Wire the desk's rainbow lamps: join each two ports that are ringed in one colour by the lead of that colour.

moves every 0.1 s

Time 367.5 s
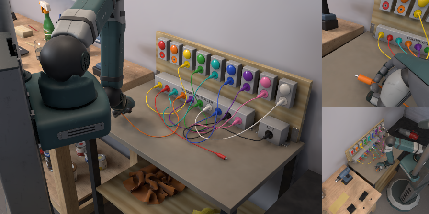C530 R459690563467588534571500570000t518538604i519556606m507544567e461559536

R499495500500500500500t500502501m500500497
Rt500503500i500498500m500500497
Ri500498500m500501498
R502498501500501501500t500503499i500497499m500501498
R510489509499505503500
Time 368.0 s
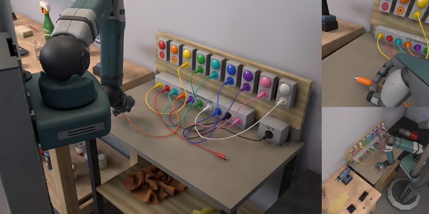C530 R459689564466588534572501569000t518538605i519556607m507545563e461557535

R519478519498509506500i501496498m500501499
R528467527497514509500t501504498
R534462531497517511500
R537460534497520514500t500504498
R537463534497522516500
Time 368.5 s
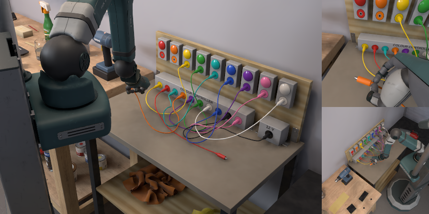C530 R474672579460582540587520546000t518538606i519556607m507545562e465540526

R532470530498524517500t501505497i501495497
R527478525498525518500t501506497i501494497
R523485521498526518500t501507496i501493496
R520489520498526518500t501508496i501492496
R518492518497526517500t501509495
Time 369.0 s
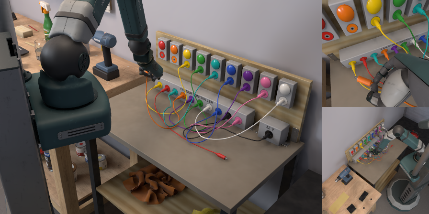C530 R485662592457571556587549504000t518538606i519555607m507545562e467534521

R517492518497527517500
R516492518497528516500t501510495i502491495
R516491518497528515500
R516491518497528514500
R516491519497528514500
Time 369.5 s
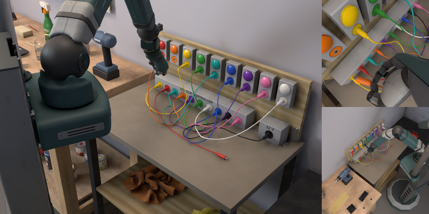C530 R494657603470564571562569463000t518539606i520556608m507545562e468536522

R517493521497527512500
R518496522497524510500
R520501522498515506500
R519505519499506502500
R513504512
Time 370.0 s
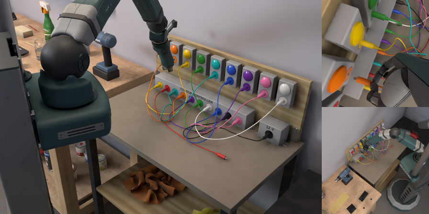C530 R503657613484564575540574446000t518539606i520556608m507545562e471544526

Rt501508495i501492495
Rt501505497i500494496
Rt501504498i500495497
hold
hold
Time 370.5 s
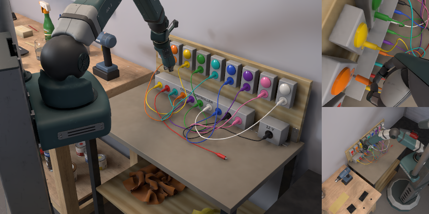C530 R504657614484564575541573446000t518540605i519553606m507545562e471545527

hold
Rt500503499i500498500
Rt500504498i500497499
Rt500505497i501496498
Rt500506497i501494497
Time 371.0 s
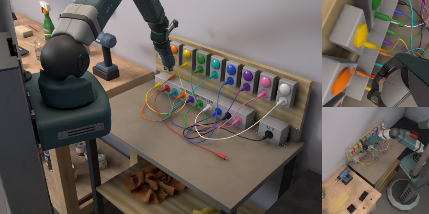C530 R504657614484564575541574446000t518541605i520552606m507545562e471545527

Rt500507496
R498500498500498499500t501506497m500500501
R494500494501490496500t500501499i500500499m500498503
R490500489503482492500t500493502i499508501m500499508
R486499485504476489500t500489502i499511502
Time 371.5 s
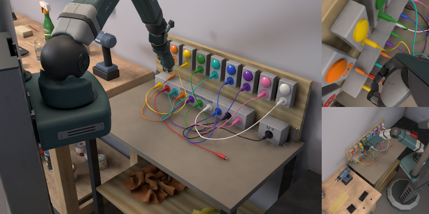C530 R501657611476564573555571456000t518538606i519557607m507544568e471543526

R484499483504473487500i499509501m500500504
R483499484503472486500m500500502
R484499486503472485500t500498499m499500504
R487500489502472484500
R490500492501472484500
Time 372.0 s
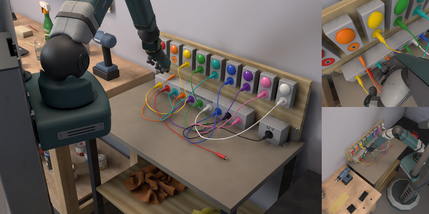C530 R493657603459569560584554495008t518531606i518564607m506544574e469536522

R493502495500472483500m500500501
R495502498499473483500
R497502499499473482500i500499500
R496502499498473482500
R496503499498474482500
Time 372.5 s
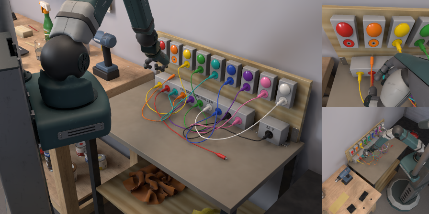C530 R491658601459583538589526537008t518531606i518563607m506544574e469536522

R496503499498474482500
R496503499499474481500
R495502499499475480500
R495503499498475480500
R496503500497475480500
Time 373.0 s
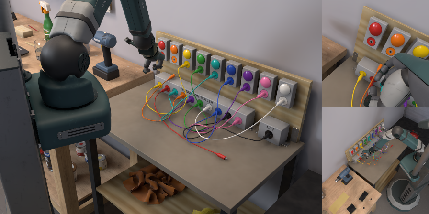C530 R489660600478595520568500573008t518531606i518563607m506544574e468536522

R498504501498476480500
R500505503498476479500
R503507505498477478500
R507507508497477478500
R509508510497478477500
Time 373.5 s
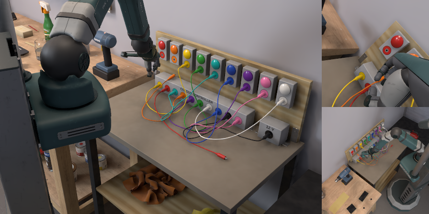C530 R492664602509599513529485595008t518531606i518563607m506544574e467539525

R511509510497478477500
R511509510497479476500
R512509510497479476500
R512510511497480476500
R514510513496482478500
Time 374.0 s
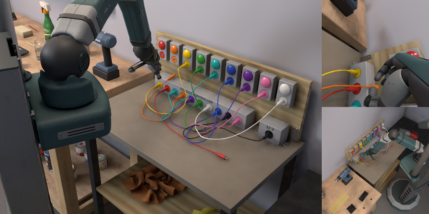C530 R499668608544588517486487598008t518531606i518563607m506544574e468547529

R516511515496485481500
R518510517496488484500
R518509518496491487500
R515507515497493490500
R508504508
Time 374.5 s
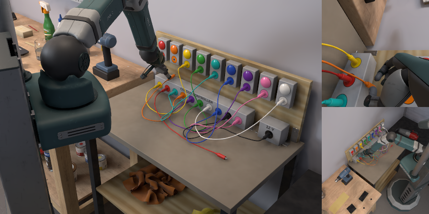C530 R508673616560577521467500594008t518531606i518563607m506544574e471556532

hold
R500499500500500500500
hold
hold
R503506503
R506512507
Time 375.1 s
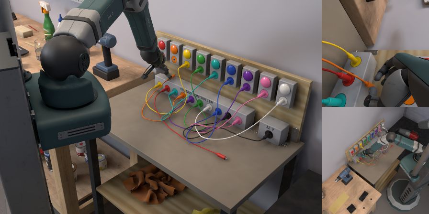C530 R509673617561577521467500594008t518531606i518563607m506544574e471558533

R506517506
R504515504500500500500
R501509501
hold
Rt500500501
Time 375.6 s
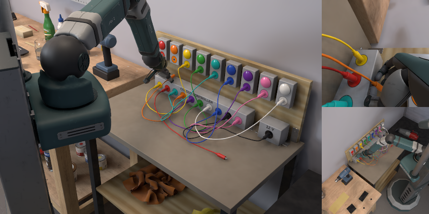C530 R511679619561577521467500595007t518531606i518563607m506544574e472564534

hold
Rt500504501i500496501
Rt500505501
Ri500495500
Ri501495500
Ri501495500
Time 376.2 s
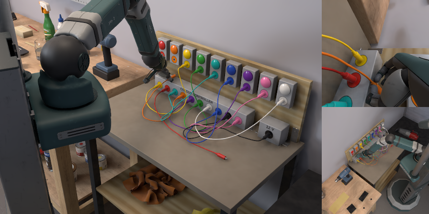C530 R511678619561577521467500595001t517535607i518559608m506544574e472564534

Rt501499499i501498499
Rt501503497i501495497m500500498
Rt501507495i501492495m500500497
R500501498t501508495m500500497
R498495496t502510495i502491496m500500497
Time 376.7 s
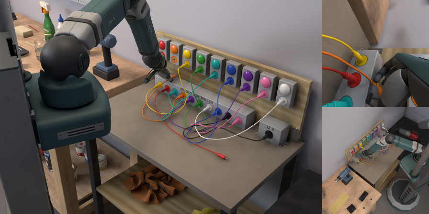C530 R510678619561577521467500595001t517534606i518558607m506544571e472564534

R495489494m500500497
R492486491t501509496i501492496m500500497
R489487489500499500500t500505498i500495498m500500497
R488489488t500504498i500496498m500500497
R490491489m500500497
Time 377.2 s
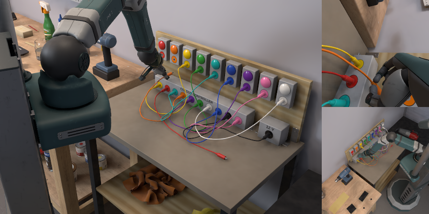C530 R506672614560577522466500594001t518534606i519557608m506544566e470556532

R494494493m500500497
R498498497500500500500
Rm500501498
hold
R500499500499500500500
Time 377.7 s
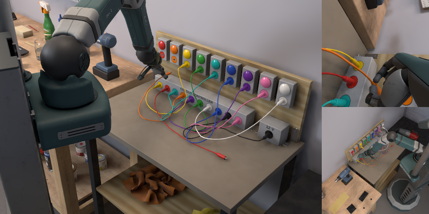C530 R505672613560577522466500594002t518534606i519557608m506545563e470554531

R500494500494498500500
R500488500488495499500
R499484500485494499500t500505497
R499483499484493499500t500504498
R500484499484492499500
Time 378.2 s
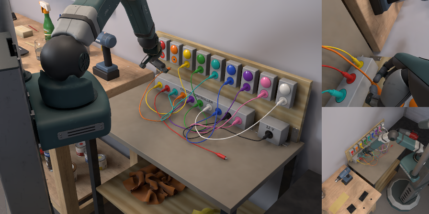C530 R504665612560579510457521588002t518534606i519557608m506545563e469549530

R500484499484492500500t500505498
R500484499484492500500t500504498
R500484500485492500500t501505498i501495497
R504486504488494500500i501496497
R508490508492496500500t500504498
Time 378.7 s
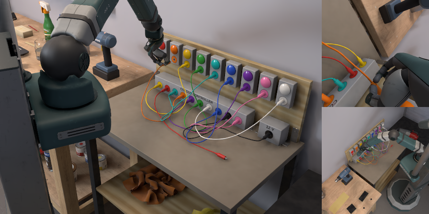C530 R505658613560580499447541574002t518534607i519557608m506545563e468547529

R508495506
R504498502499500500500i500496498
hold
hold
hold
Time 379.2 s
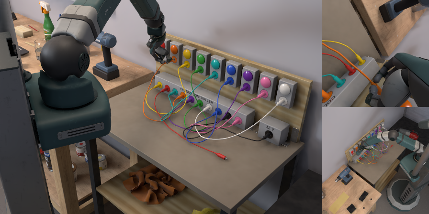C530 R507657614560580498446542573002t518534607i518557608m506545563e469549530

R501501502499503502500
R503501503499505503500
hold
R501500501
hold
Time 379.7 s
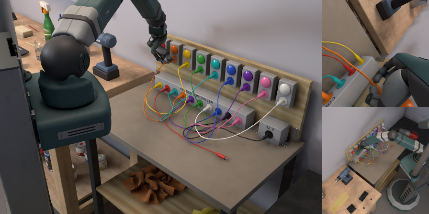C530 R507657615557582494449542575002t518534607i518557608m506545563e469550530

hold
R500501499501499499500
R501502499503497498500
R502501500502497498500
R503500502
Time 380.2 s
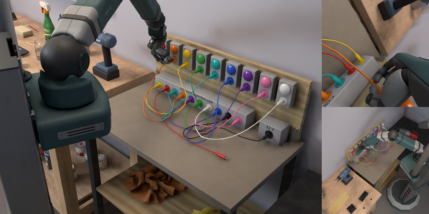C530 R508657615560580498447541574002t518534607i518557608m506545563e469550530

R503500503
R502500503500500500500
R501498502
R501497502
Rt501506497i501495498
